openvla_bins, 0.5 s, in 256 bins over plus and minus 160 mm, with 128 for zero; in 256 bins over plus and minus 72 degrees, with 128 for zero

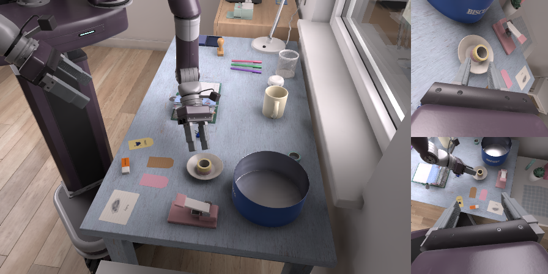R -275 -107 698, 66 48 57, 23 59 -77, 94. L -19 29 930, 16 98 -7, -75 8 -65, 39. Camera 706, 1 -74 -67

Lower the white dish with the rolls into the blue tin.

128 128 128 128 128 128 255 119 121 141 121 71 124 74
